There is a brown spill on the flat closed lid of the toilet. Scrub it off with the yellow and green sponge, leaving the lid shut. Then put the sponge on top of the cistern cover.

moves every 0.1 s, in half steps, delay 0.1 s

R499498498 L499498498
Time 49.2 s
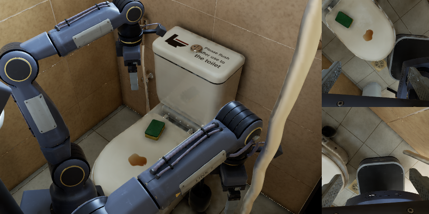C547 R537680350500600500507500400110e475637305 L479673444500600500507500400110e412631409

L499508504500496500500
L499526510500492500497
L502550521500486500500
L504570530501480498495
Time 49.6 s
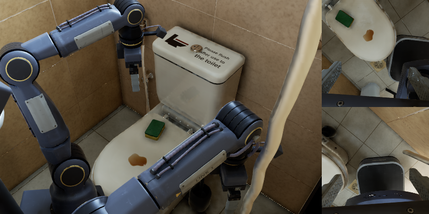C547 R537680349500600500507500400110e475637305 L480677446500600500512500401110e412631409

L503586538501476498500
L505594541500474500500
L507594542502472501497
L507594542502472501495
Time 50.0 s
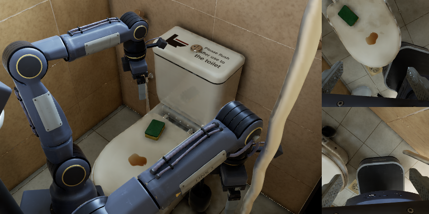C547 R537680349500600500507500400110e475637305 L481696455500600499529499404102e416631410

L504594543501472498500
L504596543501472498500
L504594543502472499500
L507592542502474501495
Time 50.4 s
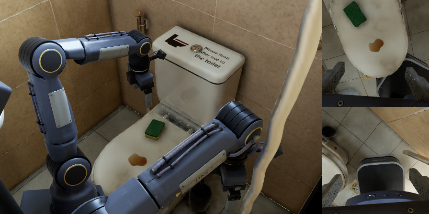C547 R537680350500600500507500400110e475637305 L482716464500600499548500413100e426631415

L507596542500472500500
L506596543501472498500
L506594543502472499500
L506594543502472499496
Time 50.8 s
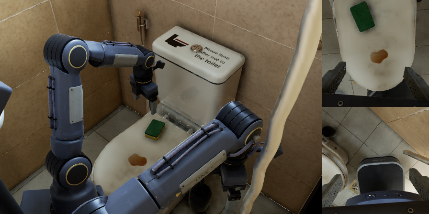C547 R537680350500600500507500400110e475637305 L484735472500600499563499423095e438635424

L507592542502474499500
L507592542500474500500
L506594543500472500500
L504594543502472499496
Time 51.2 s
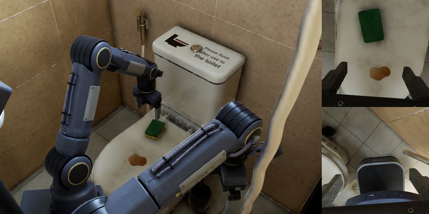C547 R537680349500600500507500400110e475637305 L486758483499600499579500439091e451644435

L505590539502474499500
L506586537500476500500
L506568531500480500500
L504544522502486499500
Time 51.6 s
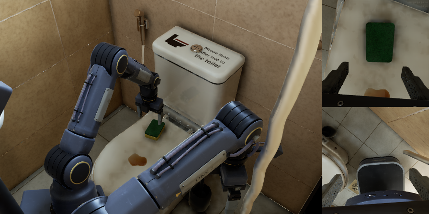C547 R537680350500600500507500400110e475637305 L487776491499600499589500453087e461658446

L501522511
L499508502501498498500
hold
L500496500500500500500
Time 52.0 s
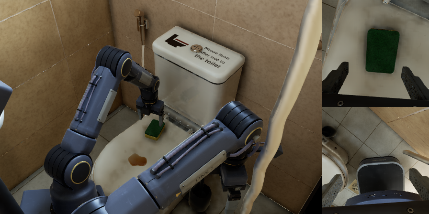C547 R537680349500600500507500400110e475637305 L487782494500600500591500460087e464664449

hold
hold
L502506499
L510518501
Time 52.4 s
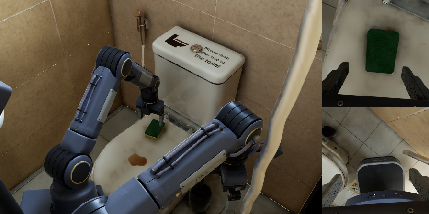C547 R537680349500600500507500400110e475637305 L488782494500600500591500459087e464664449

L515534504500498500500
L515546504
L512552503
L504550501
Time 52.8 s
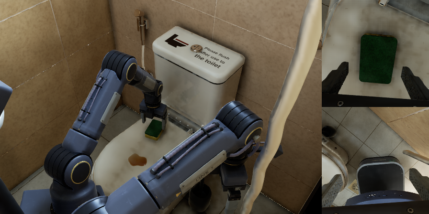C547 R537680350500600500507500400110e475637305 L491791495500600500592500460087e467670452

L501542498
L499530498
L500518500
hold
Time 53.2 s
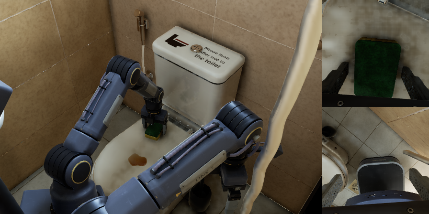C547 R537680350500600500507500400110e475637305 L491799495500600500592500460087e469677454

hold
L499496498500500500460
L499498498500500500460
L498498499500500500460
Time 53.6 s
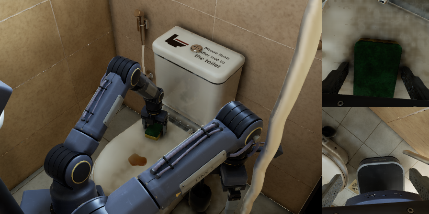C547 R537680349500600500507500400110e475637305 L491800495500600500592500460087e470677455

hold
L499496498500500500469
hold
hold
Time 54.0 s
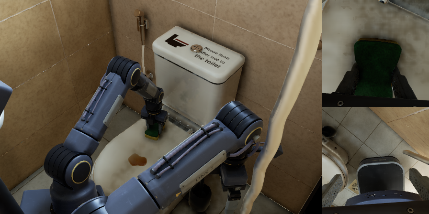C547 R537680350500600500507500400110e475637305 L491800495500600500592500460048e469677455

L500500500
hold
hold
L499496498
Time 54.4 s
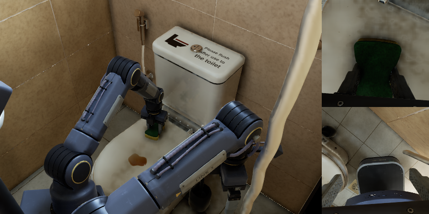C547 R537680350500600500507500400110e475637305 L491800495500600500592500460045e470677455

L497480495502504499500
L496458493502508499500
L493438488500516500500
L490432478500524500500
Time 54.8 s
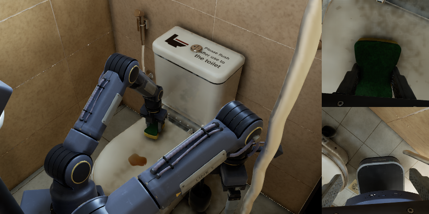C547 R537680350500600500507500400110e475637305 L491794494500600501590500457051e468674453

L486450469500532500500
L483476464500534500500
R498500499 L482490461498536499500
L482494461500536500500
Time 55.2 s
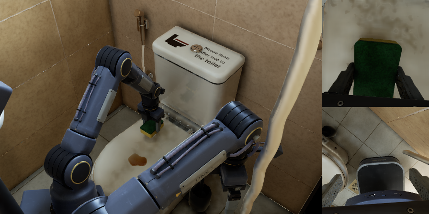C547 R537680349500600500507500400110e475637305 L488786488500600500578500437063e464664449

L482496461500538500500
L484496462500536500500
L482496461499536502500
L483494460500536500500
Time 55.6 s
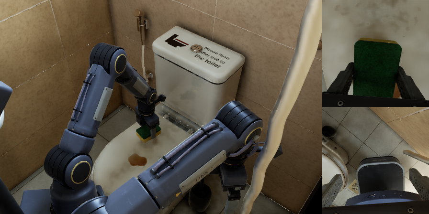C547 R537680350500600500507500400110e475637305 L485785481500600500560500420064e460659448

L482494461500536500500
L480494461500536500500
L484494462500536500500
L482496461500536500500
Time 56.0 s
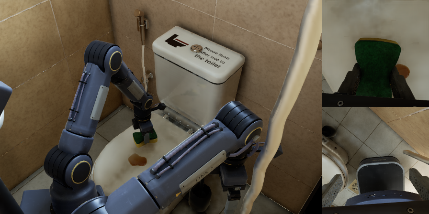C547 R537680350500600500507500400110e475637305 L480784471500600500533500406045e457656446

L482496461500536500500
L482496461500536500500
L482494461500536500500
L482494461498538499500
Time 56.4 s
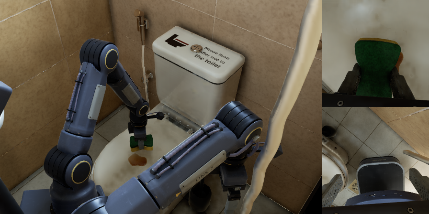C547 R537680350500600500507500400110e475637305 L477784465500600500510500401045e455653444

L483496460498538499500
L483504464500532500500
L487530471500524500500
L490558483500516500500
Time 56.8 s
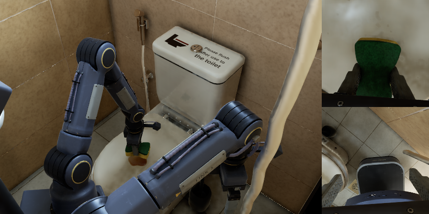C547 R537680350500600500507500400110e475637305 L474784456500600500481500402045e453651443

L494574492
L499570498
L499544498
hold
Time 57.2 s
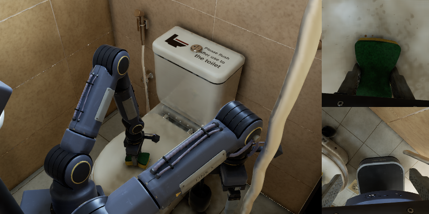C547 R537680350500600500507500400110e475637305 L473799454500600499476499403045e462662449

hold
L500502500
hold
hold
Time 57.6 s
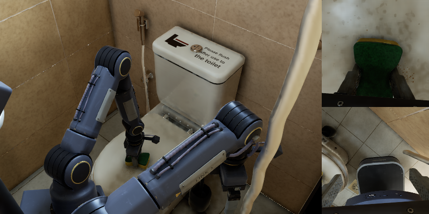C547 R537680350500600500507500400110e475637305 L473800454500600500476500403045e463664450

L488500476
L475500457
L456500471
L443500502
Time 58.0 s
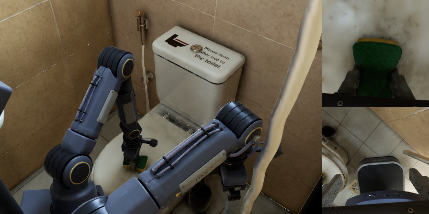C547 R537680350500600500507500400110e475637305 L470800450501600500476500403045e465663448

L451502540
L472502569
L504502580
L533500574
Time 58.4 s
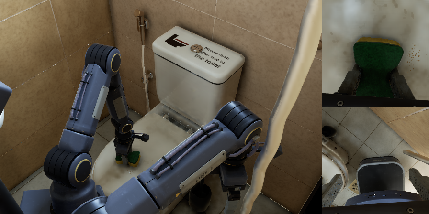C547 R537680350500600500507500400110e475637305 L462800457500600499476499403045e455664454

L564500539
L583500501
L588498463
L580498438
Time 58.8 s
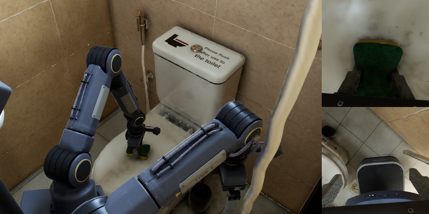C547 R537680350500600500507500400110e475637305 L476800465500600499476499403045e455666455

L557498419
L534500406
L490500405
L449498419
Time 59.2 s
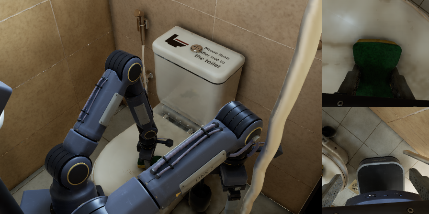C547 R537680350500600500507500400110e475637305 L486800448500600500476500403045e471665445

L415498440
L400498465
L392498494
L394500521
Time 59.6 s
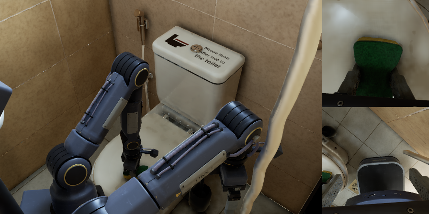C547 R537680350500600500507500400110e475637305 L469800438501600500476500403045e477663440

L405502549
L420502566
L444504579
L462504587
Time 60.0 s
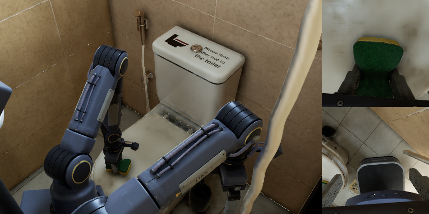C547 R537680350500600500507500400110e475637305 L451800449501600499476499403045e461664451

L487502594
L510500603
L539498597
L565498583
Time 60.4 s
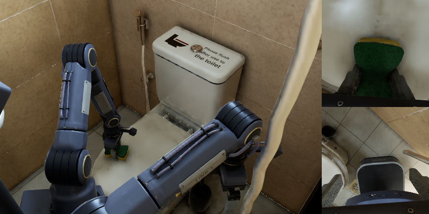C547 R537680350500600500507500400110e475637305 L450801468500600499476499403045e435666459

L586500556
L601498533
L605498503
L603498476
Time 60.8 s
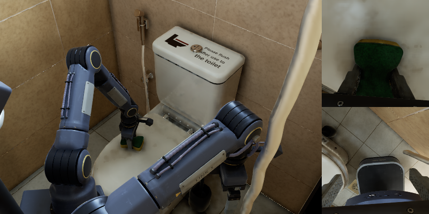C547 R537680350500600500507500400110e475637305 L466801478500600499476499403045e437671462

L594498448
L579498429
L556498421
L533498422
